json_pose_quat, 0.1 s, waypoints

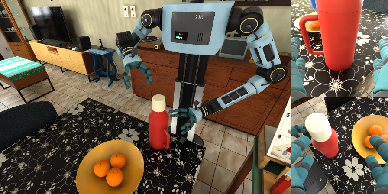R 406 -134 355, 43 56 -71, 80 -60 0, 88, tips 18 -52 131, 19 52 131, -19 52 131, -19 -52 131. L 336 43 124, 70 -69 -18, -70 -71 0, 112, tips 19 67 132, 19 -66 131, -19 -66 132, -19 66 132. Base. Camera 895 178 677, -71 -41 -57, -47 88 -4
{"right": {"position": [0.406, -0.134, 0.355], "rotation": [0.168, -0.828, -0.411, -0.342], "gripper": 0.088, "thumb": [0.018, -0.052, 0.131], "index": [0.019, 0.052, 0.131], "middle": [-0.019, 0.052, 0.131], "ring": [-0.019, -0.052, 0.131]}, "left": {"position": [0.336, 0.043, 0.124], "rotation": [0.244, 0.709, -0.293, 0.594], "gripper": 0.112, "thumb": [0.019, 0.067, 0.132], "index": [0.019, -0.066, 0.131], "middle": [-0.019, -0.066, 0.132], "ring": [-0.019, 0.066, 0.132]}, "base": [0.000, 0.000, 0.000]}

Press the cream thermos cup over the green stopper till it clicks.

{"done": true}
